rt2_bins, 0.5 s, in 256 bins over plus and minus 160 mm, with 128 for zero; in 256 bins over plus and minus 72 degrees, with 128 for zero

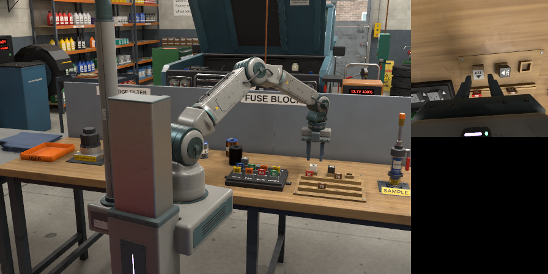R 646 -282 69, -1 -1 -100, 16 -99 1, 38. Base. Camera -1037 -627 615, 86 43 -27, 44 -90 0

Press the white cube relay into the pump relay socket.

0 128 131 107 128 128 128 168 128 128 128
